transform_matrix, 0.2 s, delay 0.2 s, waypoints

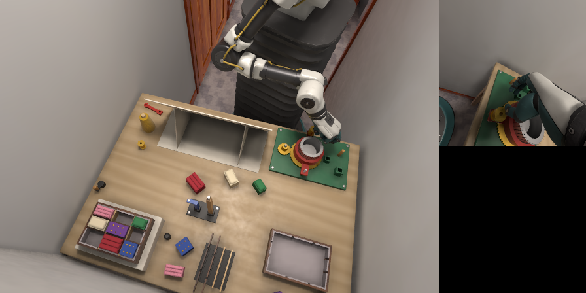R 277 -272 86, 0 1 -100, 100 10 0, 32, tips 17 30 123, 24 76 126, 7 77 125, -10 40 66, -22 40 59. Base. Camera 228 -874 953, -25 36 -90, 83 56 -1
matrix: -0.099 0.995 0.003 0.277 0.995 0.099 0.006 -0.272 0.005 0.004 -1.000 0.086; gripper: 0.032; thumb: 0.017 0.030 0.123; index: 0.024 0.076 0.126; middle: 0.007 0.077 0.125; ring: -0.010 0.040 0.066; little: -0.022 0.040 0.059
base: 0.000 0.000 0.000

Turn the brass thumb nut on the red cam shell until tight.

matrix: -0.102 0.995 0.001 0.257 0.995 0.102 0.003 -0.262 0.003 0.002 -1.000 0.085; gripper: 0.048; thumb: 0.012 0.012 0.125; middle: 0.007 0.078 0.126; ring: -0.010 0.041 0.067; little: -0.021 0.039 0.059
base: 0.000 -0.001 0.000
